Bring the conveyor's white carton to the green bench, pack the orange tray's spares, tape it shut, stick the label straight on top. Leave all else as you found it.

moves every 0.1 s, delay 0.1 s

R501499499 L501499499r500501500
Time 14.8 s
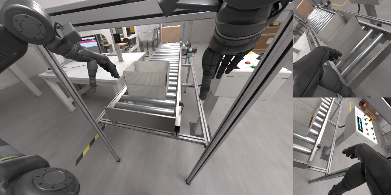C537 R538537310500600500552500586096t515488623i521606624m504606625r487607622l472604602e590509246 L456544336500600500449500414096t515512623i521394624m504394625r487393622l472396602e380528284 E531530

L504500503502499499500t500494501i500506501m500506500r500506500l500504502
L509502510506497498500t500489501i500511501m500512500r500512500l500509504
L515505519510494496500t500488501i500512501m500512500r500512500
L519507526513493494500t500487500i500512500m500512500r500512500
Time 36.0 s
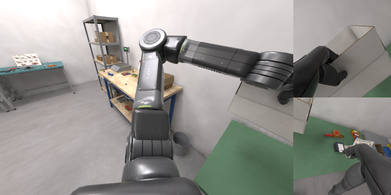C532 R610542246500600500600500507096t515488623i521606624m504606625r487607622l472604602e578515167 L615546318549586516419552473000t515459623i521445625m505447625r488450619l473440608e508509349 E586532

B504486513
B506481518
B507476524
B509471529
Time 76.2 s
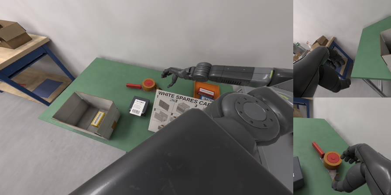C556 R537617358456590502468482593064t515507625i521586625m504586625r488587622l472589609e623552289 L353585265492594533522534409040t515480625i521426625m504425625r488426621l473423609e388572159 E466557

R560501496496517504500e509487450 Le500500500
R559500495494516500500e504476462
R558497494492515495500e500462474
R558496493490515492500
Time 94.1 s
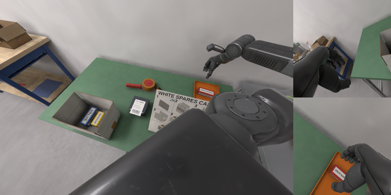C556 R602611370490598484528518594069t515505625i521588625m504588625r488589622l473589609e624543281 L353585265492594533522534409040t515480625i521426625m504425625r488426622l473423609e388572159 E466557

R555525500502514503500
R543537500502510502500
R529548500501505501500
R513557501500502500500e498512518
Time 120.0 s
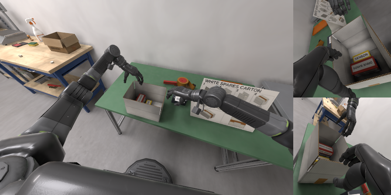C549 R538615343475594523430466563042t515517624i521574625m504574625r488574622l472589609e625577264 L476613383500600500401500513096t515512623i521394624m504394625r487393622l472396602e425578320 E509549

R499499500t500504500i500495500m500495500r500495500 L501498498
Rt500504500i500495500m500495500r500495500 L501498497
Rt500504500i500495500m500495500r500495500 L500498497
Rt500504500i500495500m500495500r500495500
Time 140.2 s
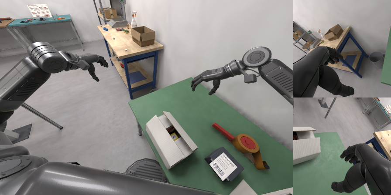C549 R574593342500600500409500541068t515506624i521588626m504588625r487589622l472591609e626563263 L440576361511595530468531410080t515501625i521406625m504405625r488405622l472404606e372570278 E509549

B516491531
B510494520
B504497509
hold
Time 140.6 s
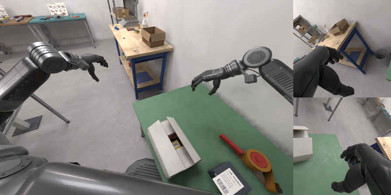C549 R574593342500600500409500541068t515506624i521588626m504588625r487589622l472591609e626563265 L440576360511595530468531410080t515501625i521406625m504405625r488405622l472404606e372570277 E509549

hold
hold
hold
hold
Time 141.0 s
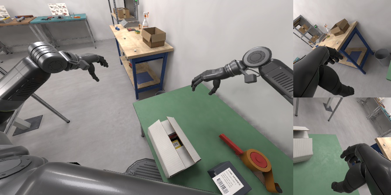C549 R574592343500600500409500541068t515506624i521588626m504588625r487589622l472591609e627563267 L440576361511595530469532410080t515501625i521406625m504405625r488405622l472404606e373571278 E509549

hold
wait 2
E494500
E475502
E444504
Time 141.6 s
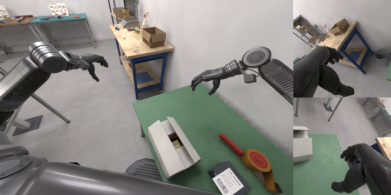C549 R573593343500600500409500541068t515506624i521588626m504588625r487589622l472591609e627563268 L440576361511595530469532410080t515501625i521406625m504405625r488405622l472404606e373571277 E509549

E409506
E380508
E361509
E356510
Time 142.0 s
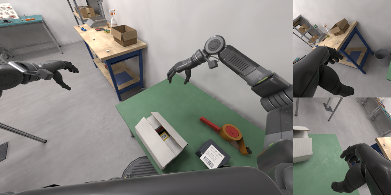C550 R536592360500600500401500511068t515506624i521588626m504588625r487589622l472591609e609563305 L403576336501595531498531405080t515501625i521406625m504405625r488405622l472404606e365570236 E491550

E362510
E383508
E414506
hold
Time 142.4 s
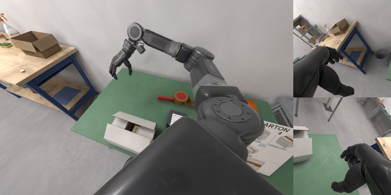C552 R459592359500600500411500454068t515506624i521588626m504588625r487589622l472591609e551562354 L362575266483595527551531420080t515501625i521406625m504405625r488405622l472404606e385569162 E457553

hold
hold
hold
hold
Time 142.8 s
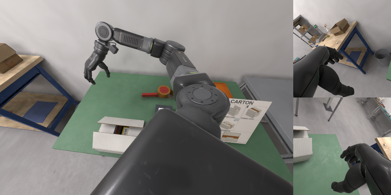C553 R438591350500600500420500440068t515506624i521588626m504588625r487589622l472591609e530562361 L358575242479595524563531429080t515501625i521406625m504405625r488405622l472404606e398569143 E448553

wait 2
R509511507502495498500
R517525514503490496500
R527539523505485493500
R532547528506481492500
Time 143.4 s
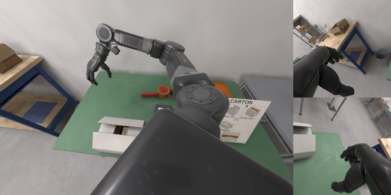C553 R441596353502600502424503435068t515506624i521588626m504588625r487589622l472591609e530563361 L358575242479595524564532430080t515501625i521406625m504405625r488405622l472404606e399569143 E448553

R537551530508479491500
R540551528507478492500
R546546524504475495500
R552542519500472498500e523505497
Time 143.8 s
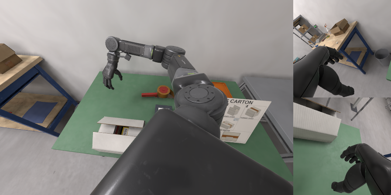C553 R456617365512598514449518416068t515506624i521588626m504588625r487589622l472591609e534569359 L358575242479595524564531430080t515501625i521406625m504405625r488405622l472404606e399569143 E448553

R559536514497470502500
R563534512495469504500
R564533511493470504500
R563534512492471503500
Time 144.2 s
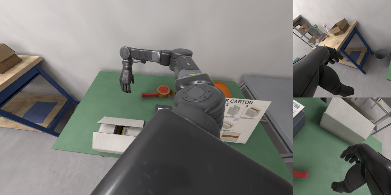C553 R476630371505599514480515403068t515506624i521588626m504588625r487589622l472591609e543569358 L358575242479595524564531430080t515501625i521406625m504405625r488405622l472404606e399569143 E448553

R560536514493472501500
R557537516493474500500
R548532515494478499500
R537525512496483498500
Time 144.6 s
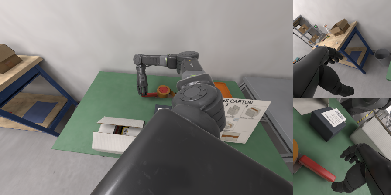C553 R499645376499600504517504402068t515506624i521588626m504588625r487589622l472591609e550572356 L358575242479595524564532430080t515501625i521406625m504405625r488405622l472404606e398569143 E448553

R521515507498490499500
R508506502
hold
hold
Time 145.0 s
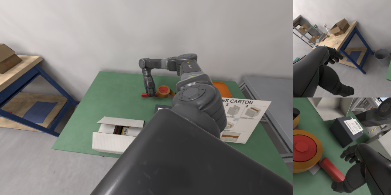C553 R509652379499600500532500405068t515506624i521588626m504588625r487589622l472591609e549574356 L358575242479595523564532430080t515501625i521406625m504405625r488405622l472404606e398569143 E448553

hold
hold
R500514502
R501529504
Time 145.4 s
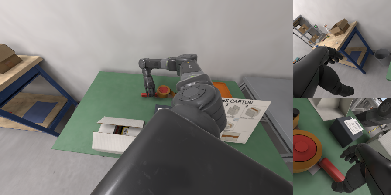C553 R509652379499600500532500405068t515506624i521588626m504588625r487589622l472591609e550574356 L358575242479595524564532430080t515501625i521406625m504405625r488405622l472404606e398569143 E448553

R501536503
R501530502e485512498
R500518500
hold
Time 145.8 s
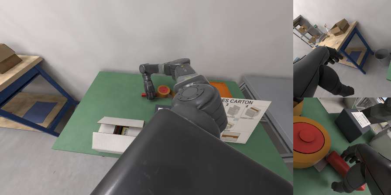C553 R509665380500600500532500405068t515506624i521588626m504588625r487589622l472591609e544580355 L358575242479595524564532430080t515501625i521406625m504405625r488405622l472404606e398569143 E448553

hold
hold
hold
R500500500500501500500
R500502500
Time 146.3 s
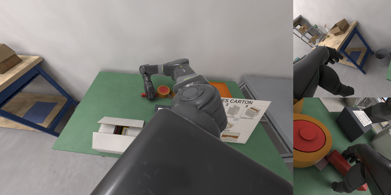C553 R509665380500600500532500405068t515506624i521588626m504588625r487589622l472591609e543580355 L358575242479595524564532430080t515501625i521406625m504405625r488405622l472404606e398569143 E448553

R500504500
R500505499
R500505499
R500499500
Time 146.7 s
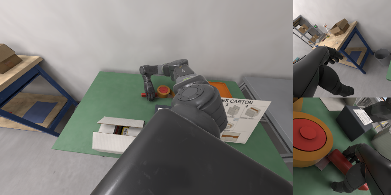C553 R509667380500600500531500405068t515506624i521588626m504588625r487589622l472591609e542581355 L358575242479595524564532430080t515501625i521406625m504405625r488405622l472404606e398569143 E448553

hold
R500499500
hold
hold
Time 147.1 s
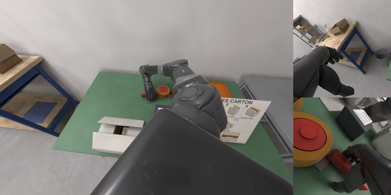C553 R509667380500600500531500405068t515506624i521588626m504588625r487589622l472591609e542581355 L358575242479595523564531430080t515501625i521406625m504405625r488405622l472404606e398569143 E448553

hold
Rt500504500i500498500m500497500r500497500l500497500
R500498499501499499500t500506500i500496500m500495500r500495500l500495500
Rl500495500
Rt500505500i500496500m500495500r500495500l500495500
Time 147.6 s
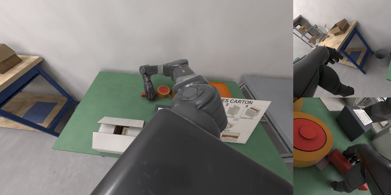C553 R509667380500600500532500405063t515509624i521586626m504586625r487586622l473587609e542581355 L358575242479595524564532430080t515501625i521406625m504405625r488405622l472404606e398569143 E448553

Rt500504500i500496500m500495500r500495500l500494500
Rt500504500i500496500m500495500r500495500l500494500
Rt500504500i500496500m500495500r500495500l500495500
Rt500504500i500495500m500495500r500495500l500494500
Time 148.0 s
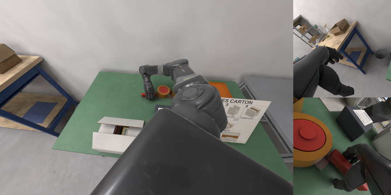C553 R509666380500600501532500405051t515514624i521581626m504579625r487579622l472579609e542581355 L358575242479595524564532430080t515501625i521406625m504405625r488405622l472404606e398569143 E448553

Rt500504500i500495500m500495500r500495500l500494500
Rt500504500i500494500m500495500r500495500l500495500
Rt500504500i500494500m500495500r500495500l500495500
Rt500504500i500494500m500495500r500495500l500495500
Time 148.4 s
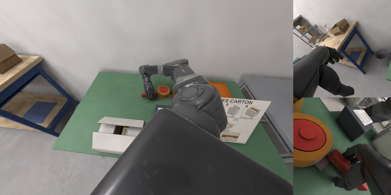C553 R509666380500600501532500405039t515519624i521574626m504573625r487573622l472572609e542581355 L358575242479595524564532430080t515501625i521406625m504405625r488405622l472404606e398569143 E448553

Rt500504500i500494500m500495500r500495500l500495500
Rt500504500i500493500m500495500r500494500l500495500
Rt500504500i500493500m500495500r500494500l500495500
Rt500504500i500499499m500495500r500494500l500495500
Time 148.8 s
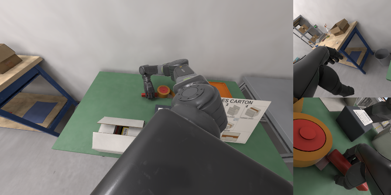C553 R509666380500600501532500405028t515524624i521567626m504566625r487566622l472566609e542581355 L358575242479595524564532430080t515501625i521406625m504405625r488405622l472404606e398569143 E448553

Rt500505500m500495500r500494500l500495500
Rt500505500m500495500r500494500l500495500
Rt500505500i500501500m500495500r500494500l500495500
Rt500500499m500494500r500494500l500495500
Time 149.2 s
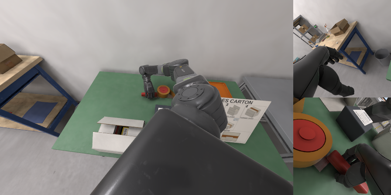C553 R509666380500600501532500405021t515528624i521567625m504561626r487560622l472560609e542581355 L358575242479595524564532430080t515501625i521406625m504405625r488405622l472404606e398569143 E448553

Rt501508498i500497500m500498499r500501500l501502500
Rt502523492i499490497m500495496
Rt504536485i499483495m501492495
R501499500t504535483i499482493m501489494r500499499
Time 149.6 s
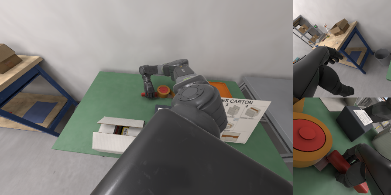C553 R509666380500600501532500405016t516532624i521565625m504559626r487558622l473559609e542581355 L358575242479595524564532430080t515501625i521406625m504405625r488405622l472404606e398569143 E448553

Rt502521490i499481493m501493498r501494498l500497499
Rt501518491i500481493m500496499
Rl501496499
Rt500517492i500484495m500497499
